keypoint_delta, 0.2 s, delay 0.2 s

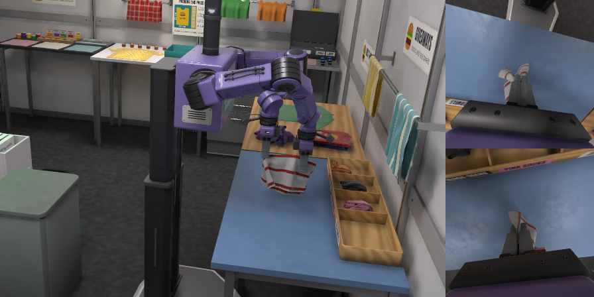R 352 766 1757, 2 100 0, -10 0 -100, 7. L 206 724 1772, 0 100 0, 10 0 100, 2. Base. Camera 1709, 2 37 93, 100 -6 0

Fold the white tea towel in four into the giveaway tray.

R499465500505500495506500504 L501485500499500504498500495 B500500500
